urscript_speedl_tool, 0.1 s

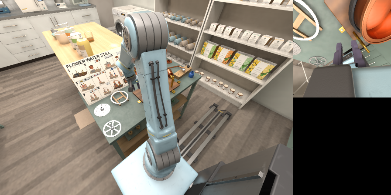R -79 513 536, 18 98 5, 95 -18 26, 21. Base. Camera 643, 0 75 66, 100 0 0

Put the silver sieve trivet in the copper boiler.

speedl(in_tool([-0.144, -0.187, 0.003, 0.18, 0.00, -0.36]), a=5)
rq_move(180)
set_base([0.000, 0.000, 0.00])
